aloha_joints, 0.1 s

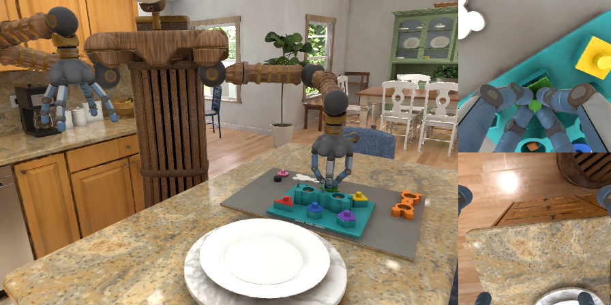R joints 48 105 -75 117 110 -96 -18, 570 -146 352, 0 0 -100, 0 100 0, 195, tips 0 -110 179, 109 0 179, 0 109 179, -109 0 179. L joints 94 88 -98 102 86 -83 -101, 508 674 90, 0 0 -100, 34 94 0, 12, tips 0 17 179, 16 0 179, 1 -15 179, -16 0 178. Torso joints 393. Base. Camera 1551 345 543, -95 -2 -31, -1 100 -3
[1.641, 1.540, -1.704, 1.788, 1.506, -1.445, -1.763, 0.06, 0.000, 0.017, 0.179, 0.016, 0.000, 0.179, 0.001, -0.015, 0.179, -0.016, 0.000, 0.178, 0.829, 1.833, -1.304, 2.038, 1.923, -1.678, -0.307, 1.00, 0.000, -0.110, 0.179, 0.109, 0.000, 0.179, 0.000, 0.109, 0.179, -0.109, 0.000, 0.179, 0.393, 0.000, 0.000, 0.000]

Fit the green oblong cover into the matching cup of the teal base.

[1.637, 1.533, -1.710, 1.780, 1.500, -1.442, -1.774, 0.00, 0.000, 0.009, 0.175, 0.006, 0.002, 0.174, 0.001, -0.004, 0.173, -0.007, 0.000, 0.173, 0.829, 1.833, -1.304, 2.038, 1.923, -1.678, -0.307, 1.00, 0.000, -0.110, 0.179, 0.109, 0.000, 0.179, 0.000, 0.109, 0.179, -0.109, 0.000, 0.179, 0.393, 0.000, 0.000, 0.000]
